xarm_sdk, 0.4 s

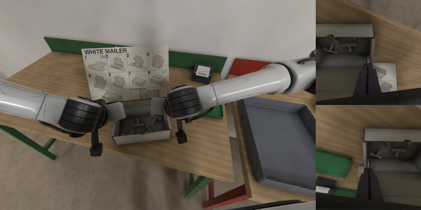R 484 -92 142, 60 0 -80, 10 99 8, 2. L 483 117 141, 61 0 -80, -11 99 -9, 2. Base. Head -8 48. Camera 148 -11 554, 66 -9 -74, -14 -99 0
right.set_servo_cartesian([484.3, -91.8, 142.4, 174.4, 36.5, 170.6])
right.set_gripper_position(12)
left.set_servo_cartesian([482.8, 116.8, 141.4, -173.8, 36.9, -169.7])
left.set_gripper_position(12)
base.move(0.0, 0.0, 0.0)
head.move(-8.0, 48.1)

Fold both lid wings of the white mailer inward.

right.set_servo_cartesian([484.3, -91.1, 142.1, 174.3, 36.6, 170.6])
right.set_gripper_position(164)
left.set_servo_cartesian([483.1, 116.9, 142.1, -174.1, 36.7, -169.6])
left.set_gripper_position(0)
base.move(-0.1, 0.1, 0.0)
head.move(-8.1, 48.1)
